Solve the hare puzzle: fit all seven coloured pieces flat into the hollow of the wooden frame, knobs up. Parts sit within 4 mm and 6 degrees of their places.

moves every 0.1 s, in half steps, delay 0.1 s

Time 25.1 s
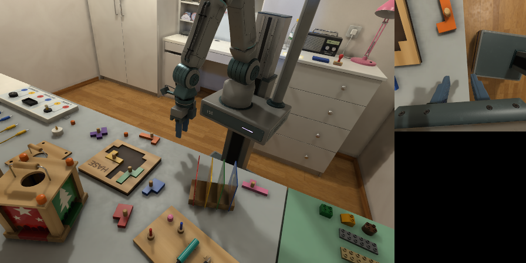C535 R505622416499600500545500589040e534485447

R619500459500510500500e559492480
R613500444498510499500e555498472
R608500432498508499500e552506467
R601502422501508498500
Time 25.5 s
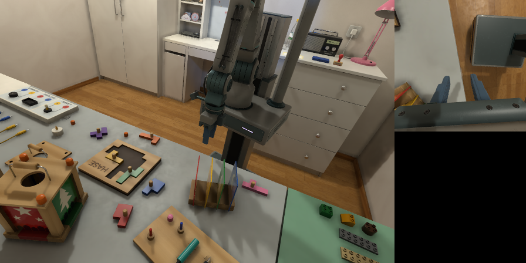C535 R530622407499600500552500586040e547484442

R595502412501508498500
R589504407500508500500
R580506403498508499500
R573508402498508499500
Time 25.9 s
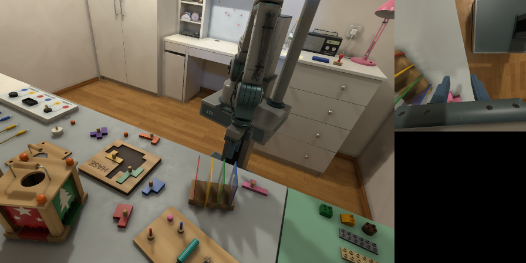C535 R550622388499600500556500583040e556489431

R560512412498506499500
R546514429500504500500
R526520457500504500500
R512522479
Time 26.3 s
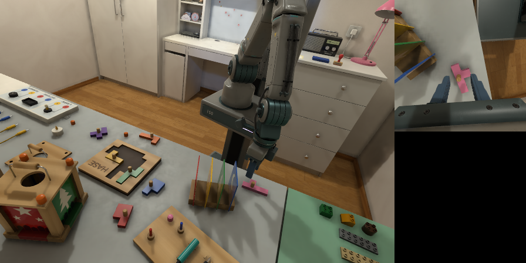C535 R562625371500600501560500580040e561495421

R503516492
hold
hold
hold
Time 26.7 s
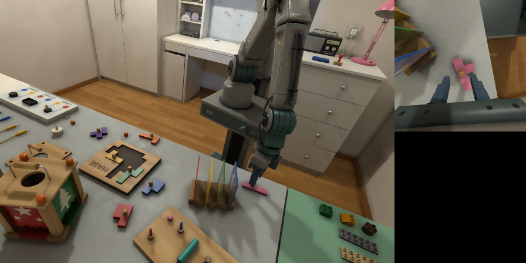C535 R562628370500600501560500580040e562497420

hold
R499516504
R499532507500500500486
R501538506
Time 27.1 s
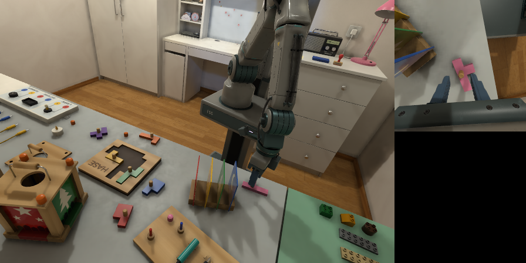C535 R562631371500600500560500580027e562498418

R502532501
R500518500
R500506500
hold
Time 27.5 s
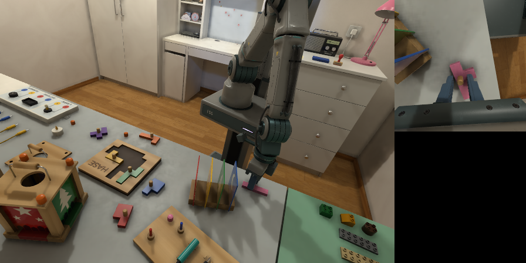C535 R562635371500600500560500580026e562501415

hold
R500500500498500499474
hold
R500498500500500500500
hold
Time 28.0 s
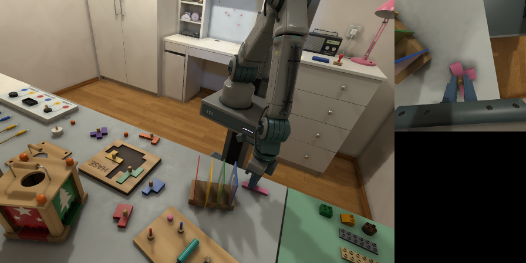C535 R562635371500600500560500580011e561501415

hold
hold
R500484500
R499464502
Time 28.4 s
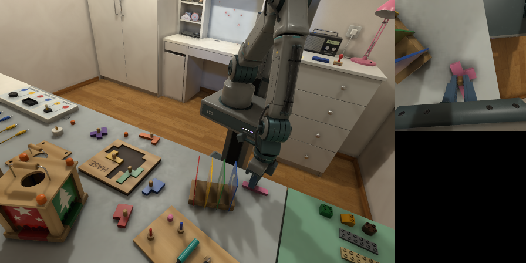C535 R563634371500600500560500580011e561500416

R493442509500502500500e505466542
R487430520500506500500
R471428543500514500500
R450438570500522500500
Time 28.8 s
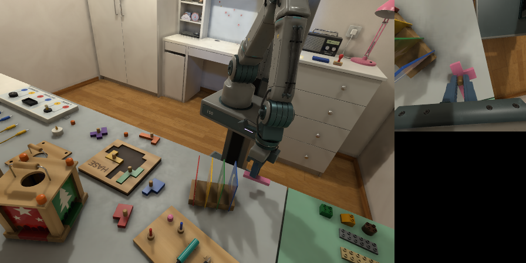C535 R560621375500600500564500577011e561491428

R432454586500530500500
R424468593502534501500
R415480591503536500500
R408490588503540500500
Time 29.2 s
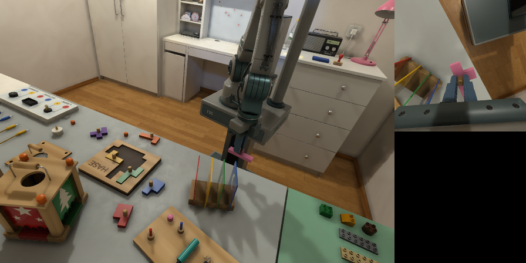C535 R544613394500600500581500559011e555483444

R401498580500542500500
R396504570500544500500
R387506559502548501500
R381506544502550501500
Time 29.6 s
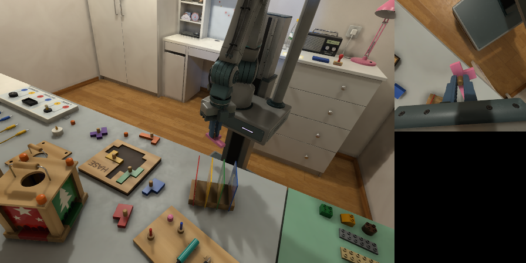C535 R521613409501600500595499530011e548482450

R378506525502550501500
R376508509502550501500e455524457
R373508489500550503500
R377508471500550503500
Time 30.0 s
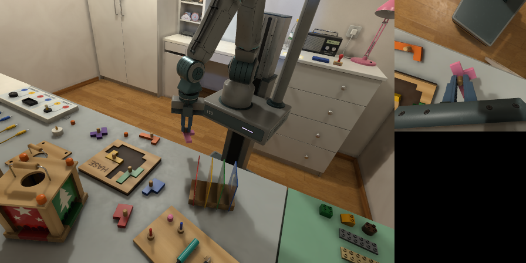C535 R495615411500600500600500493011e538486442

R381506457499548502500
R385508445500544500500
R391508434500540500500
R398510426499538502500
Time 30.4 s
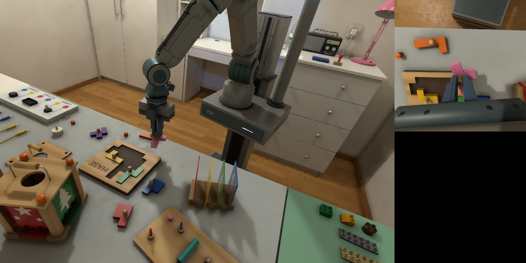C535 R471616400501600501592499461011e526497429

R406510423499536502500
R413512423499534502500e460572440
R428514430499528502500
R446518442499520502500
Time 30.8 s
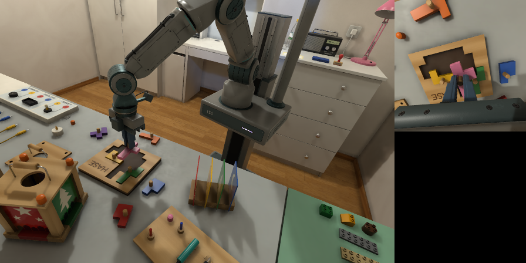C535 R452619384501600500580500440011e517512417

R468522467499512502500
R487526487
R498516496
R501506498
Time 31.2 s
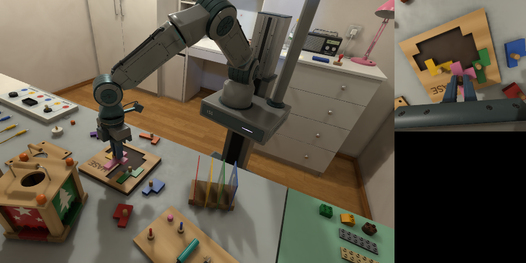C535 R448623380500600500576500435011e514518414

hold
hold
R502508501
R502518501
R502524501500502500500
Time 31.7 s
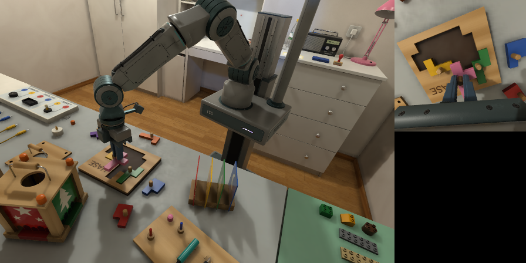C535 R448625380500600500576500436011e514519413

R502524501
R502522501
R500520500
R500518500
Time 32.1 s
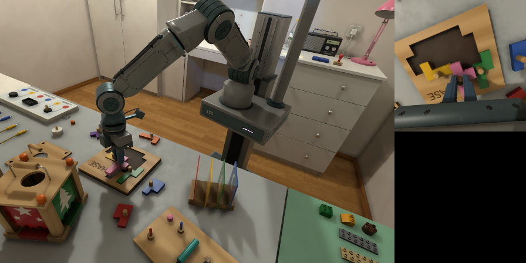C535 R448630380500600500576500435011e512521412

R500516500
R498514499500498500500
R498512499
hold
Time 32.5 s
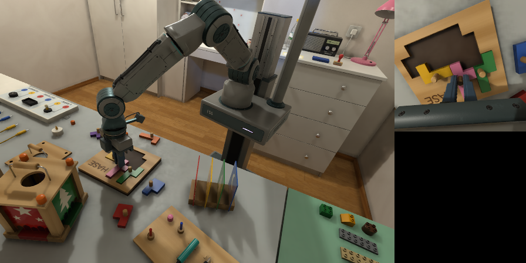C535 R448633379500600500576500435011e511523411

R500502500
hold
hold
R500502500500500500510
hold
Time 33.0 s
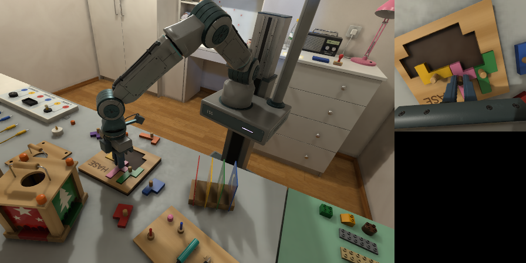C535 R448633379500600500576500435013e511523411

hold
hold
hold
hold
R500482500
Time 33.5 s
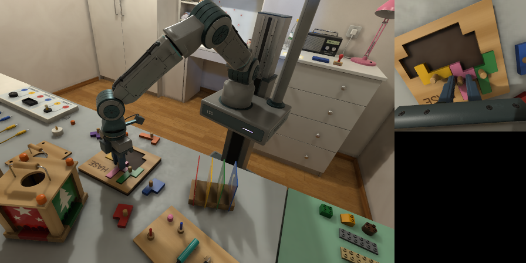C535 R448634379500600500576500435021e511523411

R501466498500500500519
R512454492500496500500
R525454479500490500500
R546462455500480500500
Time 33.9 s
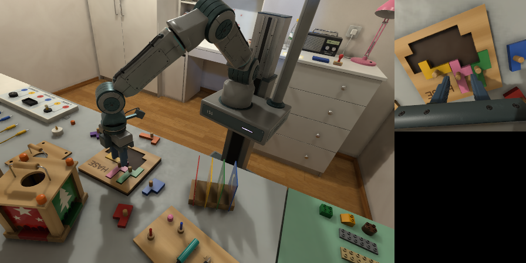C535 R451625377500600500578500438040e515518413

R562476432500472500500
R565488409500466500500e539510470
R556494394500462500500
R537502386500462500500
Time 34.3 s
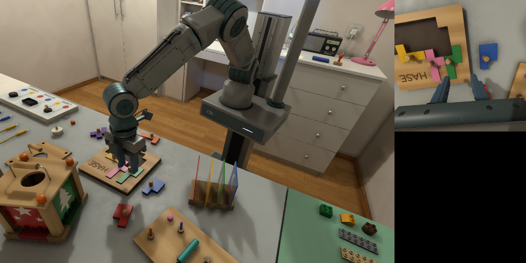C535 R464622359500600500591500459040e522519408

R516506387500464500500
R502514404500470500500
R496518425500478500500
R494524457500488500500
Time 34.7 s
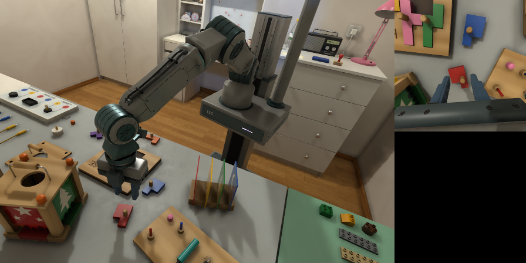C535 R465624339500600500598500480040e520534400

R497526482498494499500
R498518496
hold
hold
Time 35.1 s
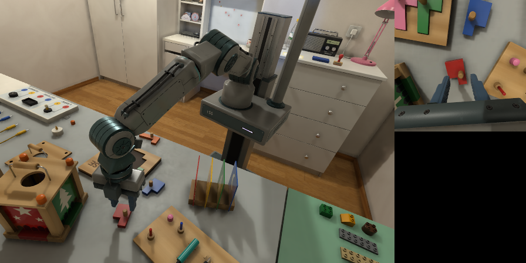C535 R465628336500600500598500482040e518538399

hold
R501516498
R502534494500500500486
R501540496
R500530497
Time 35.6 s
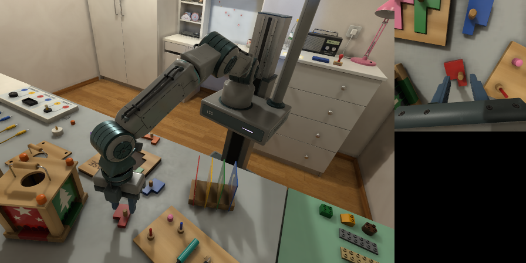C535 R465632336501600500598500482026e517541398

R500516500
R500506500
hold
hold
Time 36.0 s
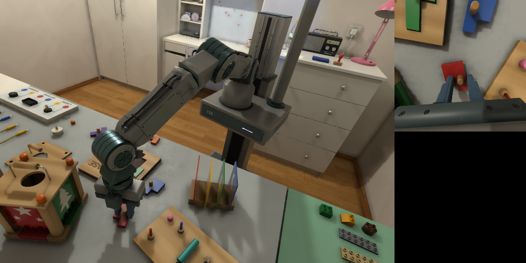C535 R465635336500600500598500482026e517543398

R500500500500500500474
hold
hold
hold
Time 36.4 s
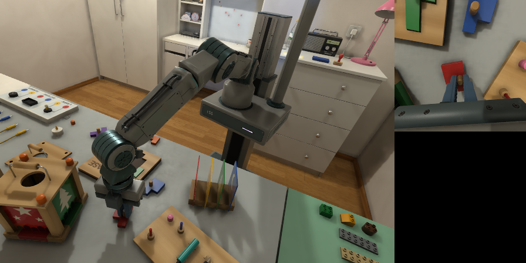C535 R465635336500600500598500482011e517543398

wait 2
R500482500
R500464500
R499444507500508500500
R495436519502518501500
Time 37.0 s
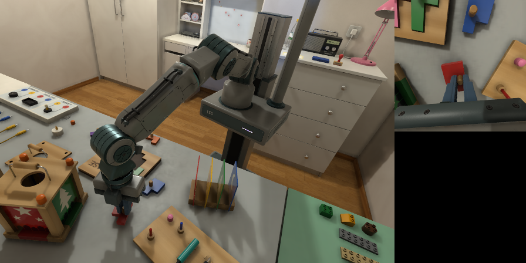C535 R465629336500600500598500480011e518539399

R489438537502536501500
R482452558500554500500
R477470571500568500500e517448521
R473482578500576500500e518458516
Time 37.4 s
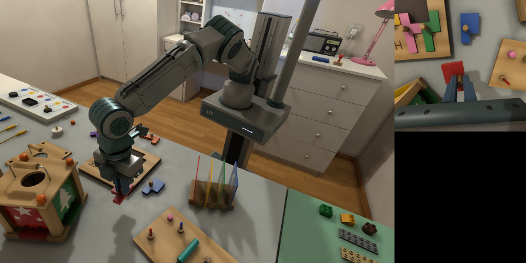C535 R461618347500600500585500447011e520527403

R476492578500580500500e513464516
R477496581500580500500
R475498583502580501500
R474500581502580501500
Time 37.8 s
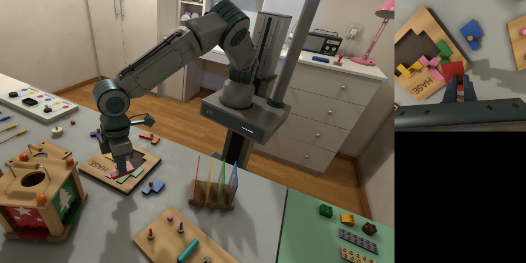C535 R456617364500600500540500408011e523520407

R475500580500580500500
R474500581500580500500
R475504580500578500500
R478506572502572501500e499500502
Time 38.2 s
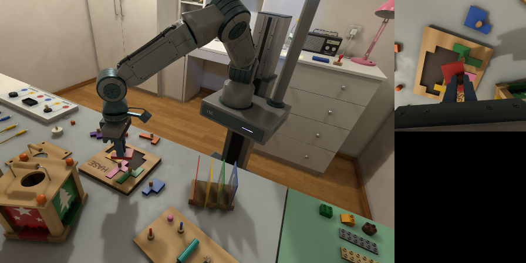C535 R451618381500600500483500402011e522517409

R483510560502560501500e498504499
R488516544500544500500e494508498
R492524527500526500500
R496526512500512500500
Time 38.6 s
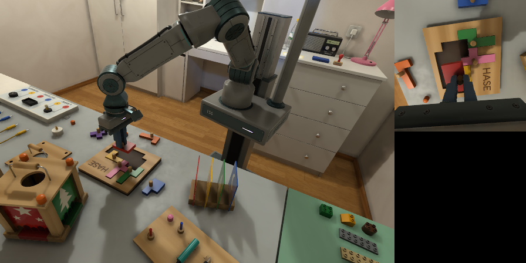C535 R448621391500600500450500413011e521518409

R500518503
hold
R500500500
hold
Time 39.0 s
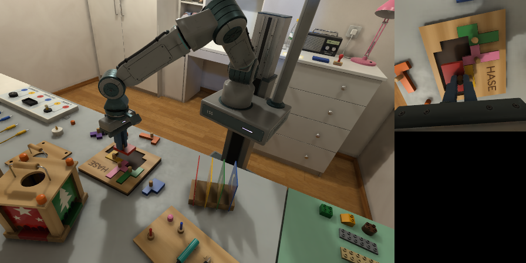C535 R448624391500600500449500414011e520519409

R500502500
R502508501
R503516502
R502522501
R500524503
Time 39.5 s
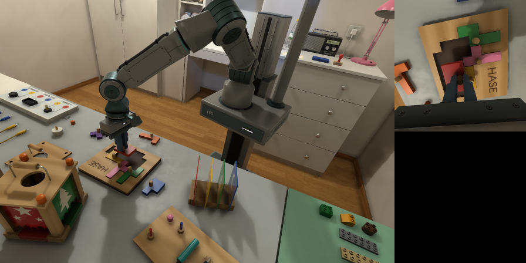C535 R448626392500600500449500414011e520520408

R500522500
R500520500
R500516500
R499514502
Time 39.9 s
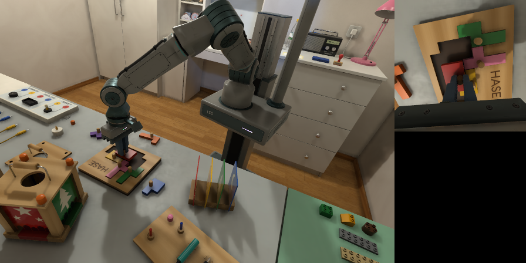C535 R448631392500600500449500414011e518523407

R498514499
R497514498
R498508499
hold
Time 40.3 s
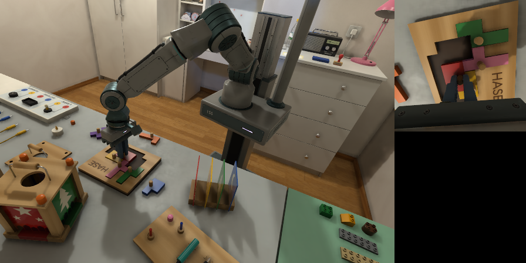C535 R447633392500600500449500414011e517524407

hold
R500500500500500500510
hold
hold
